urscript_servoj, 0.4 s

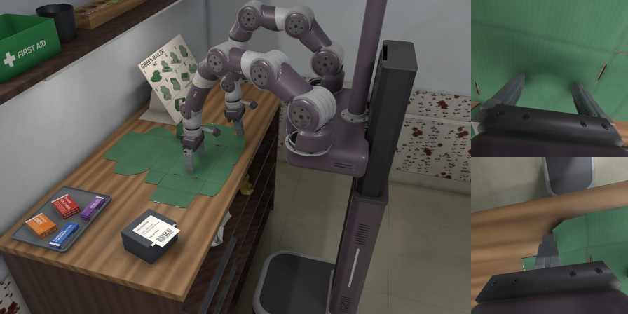R joints 2 43 33 94 -2 21 1, 377 -205 32, -17 -1 -98, 1 100 -1, 0. L joints -22 62 18 71 0 29 21, 491 15 15, 0 0 -100, 1 100 0, 94. Torso joints 807. Base. Camera -23 1165 908, 24 -78 -57, -96 -29 -1
servoj([0.0384, 0.7535, 0.5680, 1.6325, -0.0412, 0.3624, 0.0128]) # right
rq_move(255) # right
servoj([-0.3815, 1.0804, 0.3156, 1.2390, 0.0031, 0.5060, 0.3686]) # left
rq_move(1) # left
set_torso([0.807])
set_base([0.000, 0.000, 0.0000])

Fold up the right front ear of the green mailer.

servoj([-0.0207, 0.6606, 0.5464, 1.6894, 0.0064, 0.4184, 0.0250]) # right
rq_move(254) # right
servoj([-0.3834, 1.0987, 0.3135, 1.2254, -0.0041, 0.5102, 0.3789]) # left
rq_move(0) # left
set_base([0.000, 0.000, 0.0001])
